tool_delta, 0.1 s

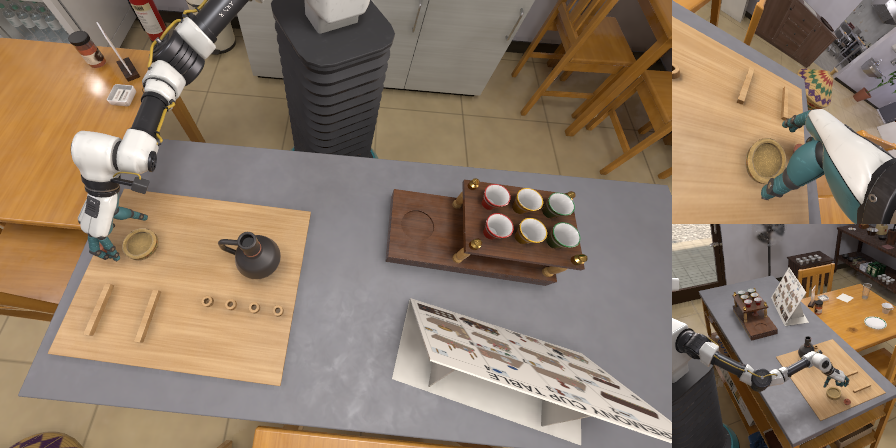R -485 708 276, 1 100 0, -42 1 -91, 96, tips 15 -9 124, 24 103 125, 7 103 125, -10 40 66, -21 39 60. Base. Camera 791, 2 91 40, 100 -3 0

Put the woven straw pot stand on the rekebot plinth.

R494503513499500501500t500500500i500500500m500500500r500500500l500500500 B500500500
